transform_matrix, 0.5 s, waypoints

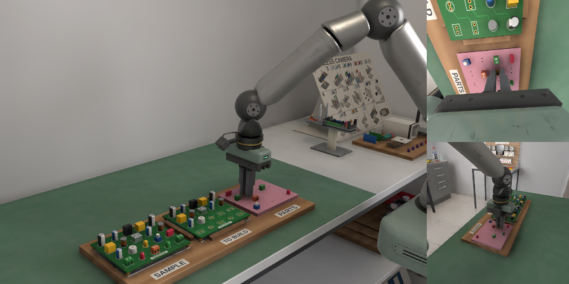R 415 362 896, 0 0 -100, 100 0 0, 8. Camera -306 1200 1397, 67 -67 -32, -70 -72 3
matrix: 0.000 1.000 0.000 0.415 1.000 0.000 -0.005 0.362 -0.005 0.000 -1.000 0.896; gripper: 0.008

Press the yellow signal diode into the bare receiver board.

matrix: 0.001 1.000 0.002 0.405 1.000 -0.001 0.003 0.408 0.003 0.002 -1.000 0.925; gripper: 0.000
